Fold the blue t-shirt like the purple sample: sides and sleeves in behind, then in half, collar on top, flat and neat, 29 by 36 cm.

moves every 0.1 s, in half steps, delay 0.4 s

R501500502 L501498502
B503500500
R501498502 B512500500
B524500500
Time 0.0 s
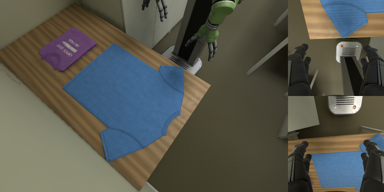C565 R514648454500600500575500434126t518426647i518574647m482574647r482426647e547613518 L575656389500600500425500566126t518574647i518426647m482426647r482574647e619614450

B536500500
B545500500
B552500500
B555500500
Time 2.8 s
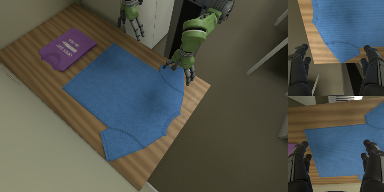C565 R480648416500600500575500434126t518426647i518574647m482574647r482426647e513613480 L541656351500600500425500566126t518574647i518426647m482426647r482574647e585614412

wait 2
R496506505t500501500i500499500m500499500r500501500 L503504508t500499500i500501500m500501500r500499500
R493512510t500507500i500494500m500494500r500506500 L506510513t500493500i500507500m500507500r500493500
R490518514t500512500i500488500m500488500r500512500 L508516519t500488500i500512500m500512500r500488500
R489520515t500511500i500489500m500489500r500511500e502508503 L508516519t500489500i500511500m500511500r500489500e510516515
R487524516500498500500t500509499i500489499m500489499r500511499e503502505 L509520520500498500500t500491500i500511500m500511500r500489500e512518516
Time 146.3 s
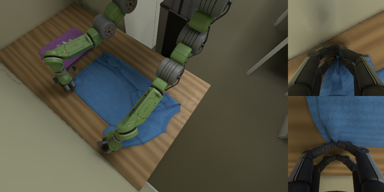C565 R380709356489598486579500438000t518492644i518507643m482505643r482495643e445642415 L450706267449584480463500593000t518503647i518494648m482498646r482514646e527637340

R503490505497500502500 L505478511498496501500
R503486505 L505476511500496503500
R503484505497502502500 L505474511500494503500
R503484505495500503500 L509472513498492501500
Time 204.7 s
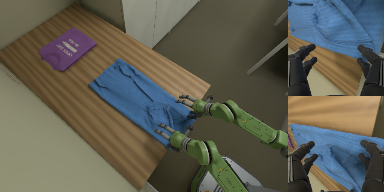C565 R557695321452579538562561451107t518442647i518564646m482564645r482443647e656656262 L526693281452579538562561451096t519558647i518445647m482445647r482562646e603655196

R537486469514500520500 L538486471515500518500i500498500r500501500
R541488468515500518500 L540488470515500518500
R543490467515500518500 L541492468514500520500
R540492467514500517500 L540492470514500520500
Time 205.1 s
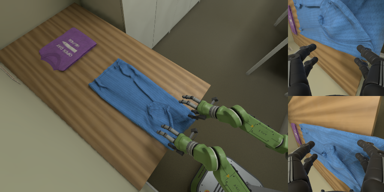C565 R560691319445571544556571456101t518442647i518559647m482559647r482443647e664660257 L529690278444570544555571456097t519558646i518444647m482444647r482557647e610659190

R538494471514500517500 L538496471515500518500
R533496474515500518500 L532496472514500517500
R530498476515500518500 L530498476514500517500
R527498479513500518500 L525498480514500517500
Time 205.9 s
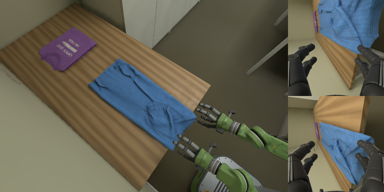C565 R575686307430544556534590473101t518442647i518558647m482559647r482443647e691666244 L544685267429544556534590473100t519558647i518442647m482442647r482558646e627664166

R518500485513500515500 L518500485510500515500
R517500486510500515500 L517500486510500515500
R515500487509500513500 L514500488512500514500
R513500491508500511500 L512500489511500512500
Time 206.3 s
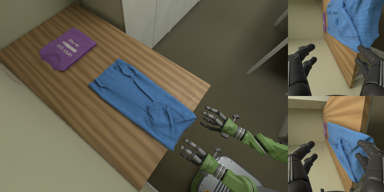C565 R581686303425528560522596483101t518442647i518558647m482559647r482443647e701667241 L549685263425527560522596483100t519558647i518442647m482442647r482558646e631666156

R511500492508500511500 L512500489508500511500
R510500493509500509500 L511498492507500510500
R509500491507500507500 L510500493506500508500
R505498494505500507500
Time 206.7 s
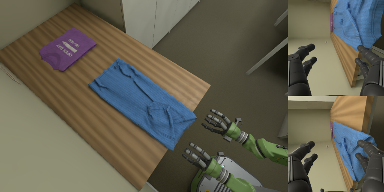C565 R584686300423516561513599490101t518442647i518558647m482559647r482443647e706668240 L552685260423515561512599491100t519558647i518442647m482442647r482558646e632667152

hold
hold
hold
hold
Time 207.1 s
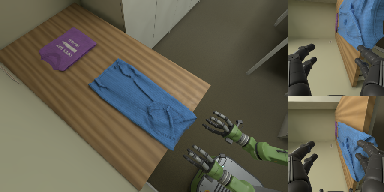C565 R586685299422508562507600495101t518442647i518558647m482559647r482443647e708668240 L554685259422508562506600495100t519558647i518442647m482442647r482558646e633667150

hold
R500502500
R498502501
hold
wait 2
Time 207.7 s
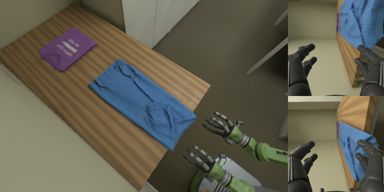C565 R586685299422507562506600496101t518442647i518558647m482559647r482443647e708669240 L554685259422508562506600495100t519558647i518442647m482442647r482558646e633667150

R502502499 L502502499
R502512499e502514499 L502512499e500516500
R502528499e502532499 L502528499501500502500e500532500
R500544500e500544500 L500544500e500544500
R500554500e498546501 L500552500e498546501
R500554500e498546501 L500554500e498546501
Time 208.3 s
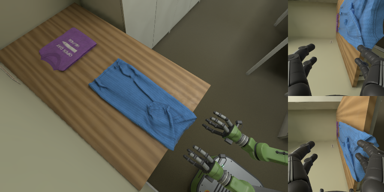C565 R585686299422507562506600496101t518442647i518558647m482559647r482443647e708669240 L554685259422508562506600495100t519558647i518442647m482442647r482558646e633668150

R502548499e500544500 L502548499e500546500
R502542499e502544499 L502542499e500544500
R502542499e502544499 L502540499e500544500
R500542500e500544500 L502542499e500544500
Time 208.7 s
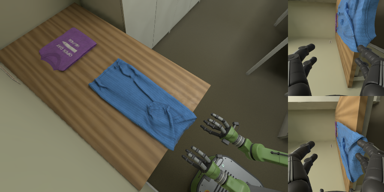C565 R585696299422507562506600496101t518442647i518558647m482559647r482443647e707679240 L554695259422507562505600496100t519558647i518442647m482442647r482558646e632678150

R500542500e500544500 L500542500e500544500
R500536500e502544499 L500538500e500544500
R502526499e502538499 L499526498e500538497
R502512499e502520499 L502510499e500520497
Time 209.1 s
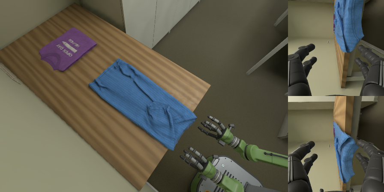C565 R586706299422507562506600496101t518442647i518558647m482559647r482443647e708688240 L554705259422507562505600496100t519558647i518442647m482442647r482558646e632687150

L502502499
hold
hold
hold
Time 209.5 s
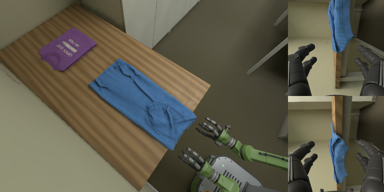C565 R585712299422507562506600496101t518442647i518558647m482559647r482443647e708695240 L554711259422507562505600496100t519558647i518442647m482442647r482558646e633694150

R497500500t500496500i500504500m500504500r500495500 L500502503t500502500i500498500m500498500r500502500
R496500501t500490500i500510500m500510500r500489500 Lt500508500i500492500m500492500r500508500
R496502501501500502500t500488500i500515500m500515500r500485500 L498504504501500502500t500509501i500487500m500487500r500513500
R494502502r500488500 L496504505t500513500i500486500m500486500r500513500
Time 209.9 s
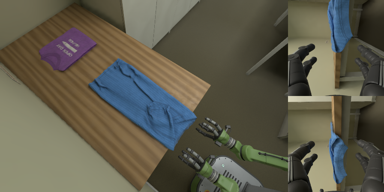C565 R586712299422507562506600496101t518442647i518558647m482559647r482443647e708695240 L554711259422507562505600496100t519558647i518442647m482442647r482558646e633694150

R492502503501500502500t501494500 L496504508503500500500
R492502506501500502500t501496499 L494504509503498500500
R492502506502500503500 L494504509501498502500
R489500505 L493504510501500502500
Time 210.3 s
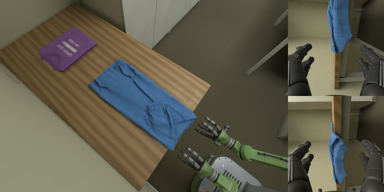C565 R584713299422506562505600496126t518430647i518573647m482573647r482428647e707696240 L553712260422506562504600496123t519569647i518429647m482429647r482571646e632695151

R487500506 L491500511501500502500
R487500509 L488500511501500502500
R485500510 L486500512
R485500513 L485500513
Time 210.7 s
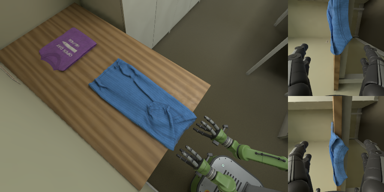C565 R582713300422504562503600497126t519426646i518574647m482574647r482426647e704697241 L552713262421504562504600498126t519574647i518425647m482426647r482574647e631696154

R485500513 L485498513
R484498512 L484498512
R484498512 L484500512
R485498513 L484498512
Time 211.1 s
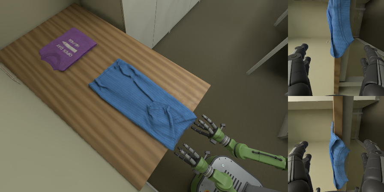C565 R579713303422504562503600497126t519426646i518574647m482574647r482426647e701697241 L549713265421504562503600498126t519574647i518426647m482426647r482574647e630696157

R485498513 L484498512
R486500512 L485500510
R488500511 L488500511
R491500509 L490500507
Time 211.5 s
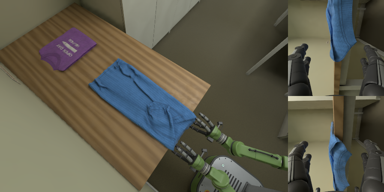C565 R575713306422504562503600497126t519426646i518574647m482574647r482426647e696698242 L545713267421503562503600498126t519574647i518426647m482426647r482574647e629697161

R495500503 L495500503
hold
hold
hold
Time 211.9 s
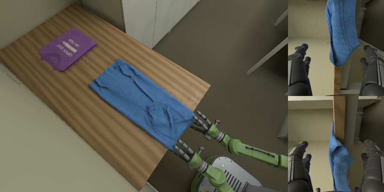C565 R572713308422504562503600497126t519426646i518574647m482574647r482426647e693698243 L542713270421504562503600498126t519574647i518426647m482426647r482574647e627697164

Rt500505500i500495500m500495500r500505500 Lt500495500i500505500m500505500r500495500
R500498500t500510503i500487504m500487504r500513504 L500496500t500491503i500513504m500513504r500487504
Rt500503501i500499500m500499500r500501500 Lt500499500i500501500m500501500r500499500
Rt500504501i500495501m500495501r500504501 Lt500497501i500506502m500505502r500494502
Rt500515502i500477503m500478503r500522503 Lt500484502i500524503m500524503r500476503
Rt500499499i500501499m500501499r500499499 Lt500499499i500499499m500499499r500502499
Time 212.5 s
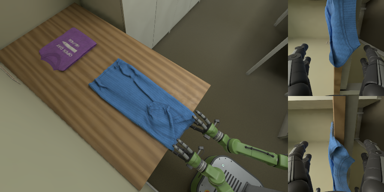C565 R572713308422504562503600497126t519429647i518571647m482571647r482429647e693698243 L542713270421504562503600498126t519571647i518429647m482429647r482571647e627697164

Rt500509501i500486502m500486502r500514502 Lt500490501i500515501m500515501r500485501
Rt500490497i500514496m500513496r500487496 Lt500510497i500486496m500486496r500515496
Rt500498498i500505497m500505497r500494497 Lt500502498i500494497m500494497r500506497
Rt500499499i500505498m500505498r500494498 Lt500497499i500500499m500500499r500500499
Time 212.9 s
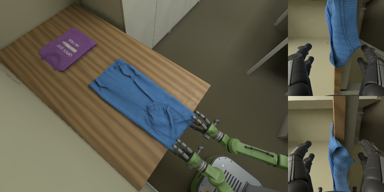C565 R572713308422504562503600497110t519436649i518562649m482562649r482437650e693698244 L542713270421504562503600498110t519565649i518438650m482438650r482561650e627697164

R502496499t500514501i500484501m500485501r500515501 Lt500496499i500497498m500496498r500503498
Rt500504500i500499499m500499499r500501499 L502496499t500497500i500501499m500500499r500499499
Ri500500498m500500498r500499498 Lt500500499i500500498m500499498r500500498
Rt500501499i500499499m500499499r500500499 Li500502499r500498499
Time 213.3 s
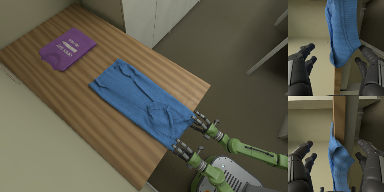C565 R572713308422504562503600497111t519435647i518562648m482562649r482437649e693698244 L542713270421504562503600498111t519565648i518438649m482438649r482562649e627697164

Rt500515500i500478501m500479501r500521501 Lt500498500i500503500m500503500r500497500
Rt500501500i500499500m500499500r500501500 Lt500486501i500519502m500519502r500481502
Rt500508500i500487500m500487500r500512500 Lt500499500i500502500m500502500r500498500
R502496499t500494499i500509498m500509498r500493498 Lt500499499i500501499m500502499r500499499
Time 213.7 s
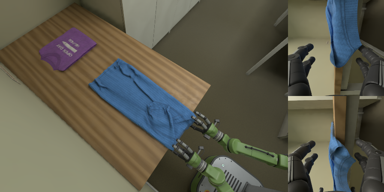C565 R572713308422504562503600497101t519441647i518558647m482559647r482440647e693698243 L542713270421504562503600498104t519560647i518440647m482438647r482560647e627697164

Lt500494500i500512499m500511499r500488499
Lt500502499i500498499m500499499r500502499
Lt500502500
Ri500502500m500501500
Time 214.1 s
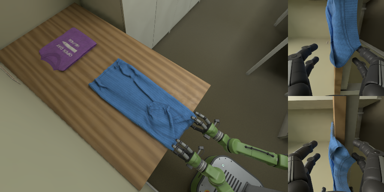C565 R572713308422504562503600497081t519450647i518547648m482547648r482451648e693698243 L542713270421504562503600498089t519554647i518448648m482447648r482552648e627697164

hold
hold
Rt500502500i500499500 Lt500496500i500502500m500502500r500498500
Rt500511501i500486501m500487501r500513501 Lt500489500i500514501m500513501r500486501
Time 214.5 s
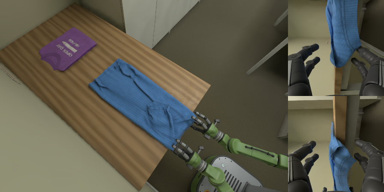C565 R572713308422504562503600497094t519445647i518554646m482555647r482445647e693698243 L542713270421504562503600498092t519555647i518447647m482447647r482553647e627697164

Rt500503500i500498500m500498500r500502500 L502496499t500496500i500503500m500502500r500497500
Rt500505500i500492500m500492500r500508500 Lt500495500i500509500m500509500r500491500
Rt500516498i500476497m500476497r500524497 Lt500503500i500496500m500497500r500504500
Rt500498500i500499500m500498500r500501500 Li500497500m500498500r500503500
Rt500507500i500487499m500486499r500513499 Lt500499500i500500499m500501500r500500499
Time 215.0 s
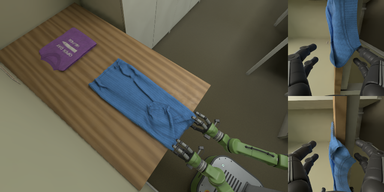C565 R572713308422504562503600497083t519451647i518549647m482550647r482450647e693698243 L542713270421504562503600498081t519549647i518452647m482451647r482548647e627697164

Rt500494500i500511500m500510500r500489500 Lt500496500i500507500m500507500r500493500
R500496500m500507500 Lt500485499i500523498m500523498r500477498
Lt500499499i500502500m500501499r500498500
R502498499 Lt500502500i500495500m500495500r500505500
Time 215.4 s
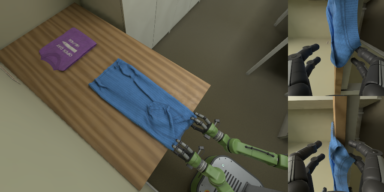C565 R572713308422504562503600497066t519456647i518538647m482538647r482462647e693698243 L542712270421504562503600498084t519551647i518451647m482451647r482550647e627697164

hold
hold
hold
Rt500501500i500499500r500501500 Lt500499500i500501500m500500499r500499500
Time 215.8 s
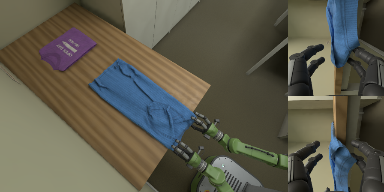C565 R572712308422504562503600497075t519454646i518545646m482545647r482454646e693698243 L542712270421504562503600498064t519543646i518462646m482462646r482538646e627697164

R502498499t500509500i500487500m500488499r500513500 Lt500491499i500513499m500513499r500487499
Rt500503500i500497500m500498499r500503500 L502496499t500498500i500502500m500502500r500498500
Rt500507500i500491500m500491500r500509500 Lt500493500i500509500m500510500r500491500
Rt500499500i500503500m500502500r500497500 Lt500501500i500497500m500497500r500503500
Rr500498500 Li500498500r500502500
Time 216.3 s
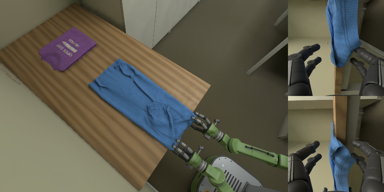C565 R572712308422504562503600497076t519454646i518546646m482546647r482454646e693698243 L542712270421504562503600498076t519547647i518454647m482454647r482546647e627697164

Rt500501500i500498500m500498500r500502500 Lt500499500i500501500m500501500r500499500
R502496499t500508499i500489499m500489499r500511499 Lt500493499i500511499m500511499r500489499
Rt500502500i500498500m500498500r500502500 Lt500498500i500502500m500502500r500498500
Rt500508499i500489499m500489499r500511499 Lt500494499i500508499m500508499r500492499
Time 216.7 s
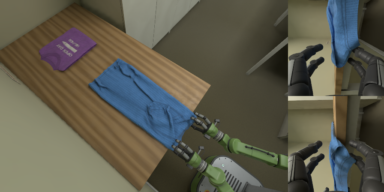C565 R572712308422504562503600497063t519460647i518539646m482539646r482461647e693698243 L542712270421504562503600498063t519541646i518461646m482461646r482539646e627697164

Rt500498501i500504501m500504501r500496501 Lt500500501i500496501m500496501r500504501
Rt500501500i500499500m500499500r500501500 Lt500496501i500502501m500501501r500498501
Rt500501501 L500498500t500494500i500510499m500510499r500490499
Ri500499500m500499500r500501500 Lt500498500i500502500m500502500r500498500
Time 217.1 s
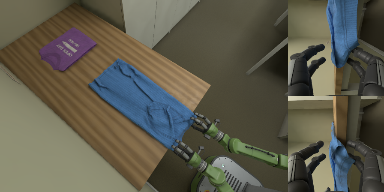C565 R572712308422504562503600497054t519464646i518534646m482534646r482466646e693698243 L542712270421504562503600498054t519537646i518466646m482466646r482534646e627697164

Rt500502500
Rt500503500i500498500m500498500r500502500 Lt500498500i500500501m500500501r500500501
R500496500t500504500i500495500m500495500r500505500 L500496497t500496499i500506499m500506499r500494499
Rt500505499i500494499m500494499r500506499 Lt500486496i500521494m500521494r500479494
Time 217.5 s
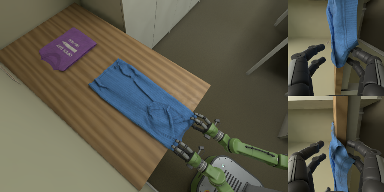C565 R572712308422504562503600497053t519465646i518534646m482534646r482466646e693698243 L542712270421504562503600498049t519533647i518468647m482467647r482532647e627697164

Rt500515496i500479495m500479495r500521495 L502498499t500499500i500502500m500502500r500498500
Rt500502500i500497500m500497500r500503500 Lt500501501i500495501m500495501r500505501
Rt500509498i500488497m500488497r500512497 Lt500501502i500494503m500495503r500505503
Rt500497502i500505503m500505503r500495503 L502498499t500496500i500507499m500507499r500493499
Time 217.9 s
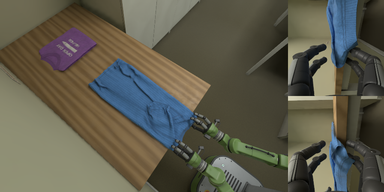C565 R572712308422504562503600497045t519470647i518531646m482531646r482469647e693698243 L542712270421504562503600498041t519530646i518473646m482473646r482527646e627697164

Rt500505499i500492499m500492499r500508499 L502496499t500484495i500526491m500526491r500474491
R502498499t500497501i500505502m500505502r500495502 Lt500499500i500501500m500501500r500499500
Rt500498501m500504501 Lt500491498i500510497m500511497r500490497
R502498499 Lt500487496i500514494m500515494r500485494
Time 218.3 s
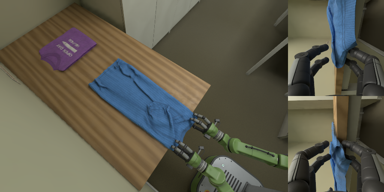C565 R572712308422504562503600497024t519479645i518519644m482519644r482481644e693698243 L542712270421504562503600498036t519526646i518474646m482475646r482525646e627697164

Rt500501501i500499501m500499501r500501501 Lt500484495i500519492m500520492
Rt500503499i500495499m500495499r500505499 Lt500489496i500515494m500515494r500485494
R502496499t500513495i500481493m500481493r500519493 Lt500495499i500506499m500510497r500490497
Rt500502499i500497499m500497499r500503499 Lt500498500i500502501m500506499r500494499
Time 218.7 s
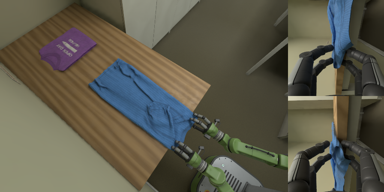C565 R572712308422504562503600497029t519477646i518522646m482522646r482478646e693698243 L542711270421504562503600498013t519517644i518488643m482488643r482512643e627697164

Rt500510497i500486495m500486495r500514495 Lt500500501i500499502m500503500r500497500
Rt500508498i500489496m500489496r500511496 Lt500500501i500498502m500501500r500499500
Rt500512496i500485494m500485494r500515494 Lt500499501i500500501m500503500r500497500
Rt500518491i500477487m500475486r500525486 Lt500498500i500502500m500505499r500495499
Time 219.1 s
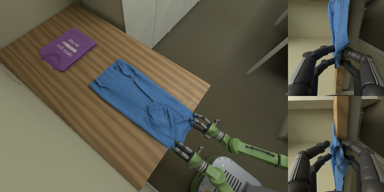C565 R572711308422504562503600497012t519484644i518512643m482512643r482488643e693698243 L542711270421504562503600498001t519511643i518494642m482491643r482509643e627697164

Rt500522488i500471482m500469481r500531481 L502496499t500496499i500506498m500508497r500492497
Rt500522488i500470481m500468480r500532480 Lt500486494i500519490m500521489r500478489
Ri500469480m500468479r500532479 Lt500476487i500531480m500534478r500466478
Rt500523488m500467479r500533479 Lt500475484i500534476m500537474r500463474
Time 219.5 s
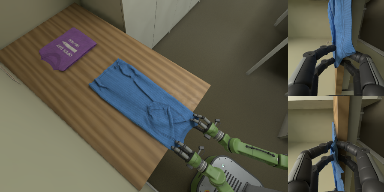C565 R572711308422504562503600497001t519490643i518507642m482508642r482492642e693698243 L542712270421504562503600498001t519511645i518493644m482491645r482509645e627697164

Rt500523487m500467478r500533478 Lt500475485
Ri500468479
Rm500466478r500534478
hold
hold
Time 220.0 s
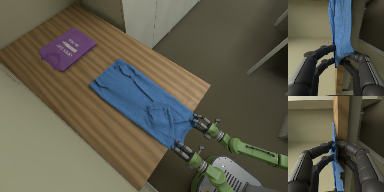C565 R572711308422504562503600497000t519491643i518507643m482508643r482492643e693698243 L542711270421504562503600498000t518509644i518494644m482492644r482508644e627697164

Rt500523487m500466477r500534477
Ri500467478
hold
Rt500524486
Rm500466476
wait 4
R502492499 L502494499
R502480499e500484500 L502482499e500484500
R502466499e500468500 L502466499e500466500
R502452499e500458500 L500452500e500456500
R502446499e500458500 L500446500e500456500
R502448499e500458500 L502448499e500458500
R500454500e500458500 L502454499e500458500
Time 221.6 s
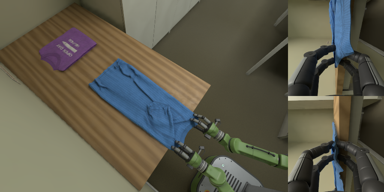C565 R572709308422504562503600497000t519491644i518507643m482508644r482492644e693695243 L542709270421504562503600498000t518508644i518494644m482492644r482508644e627694164

R502458499e500458500 L502456499e500458500
R502458499e500456500 L500456497e500458500
R502458499e500456500 L500458497e500458500
R502456499e500458500 L502456499e500458500
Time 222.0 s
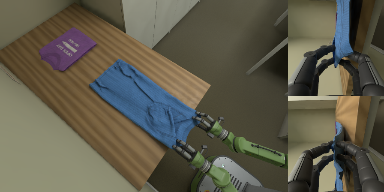C565 R572698308422504562503600497000t519491644i518507643m482508644r482492644e693686243 L542698270421504562503600498000t518508644i518494644m482492644r482508644e627685164

R502454499501500502500e500458500 L502456499e498458501
R502456499e500458500 L502456499e500458500
R500458497e500458500 L502458499e498458501
R499464498e498458501 L502464499e500458503
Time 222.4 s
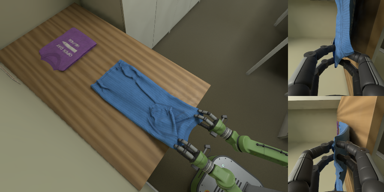C565 R572691308422504562503600497000t519491644i518507643m482508644r482492644e693679243 L542691270421504562503600498000t518508644i518494644m482492644r482508644e627678164

R502474499e498464501 L502476499e500464503
hold
R502498499
hold
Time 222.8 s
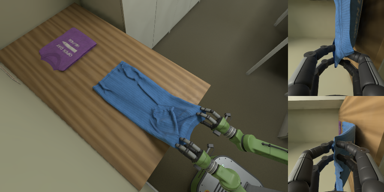C565 R572682308421504562503600498000t519491644i518507643m482508644r482492644e693670243 L542682270421504562503600498000t518508644i518494644m482492644r482508644e627669164

hold
L502496499
hold
L502496499
